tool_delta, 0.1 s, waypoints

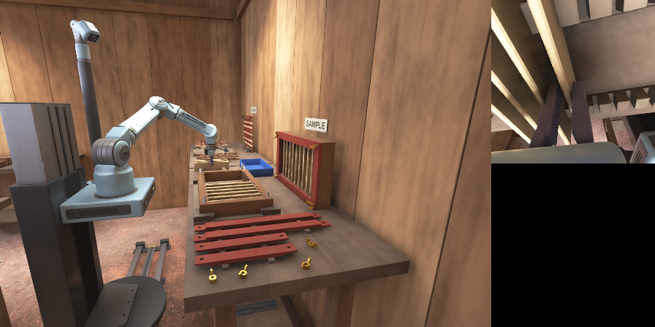R -211 337 1415, 0 100 0, 22 0 -98, 14. Base. Camera 391, 0 23 97, 100 0 0

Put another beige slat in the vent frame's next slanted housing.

R500500500500500500486 B500500500
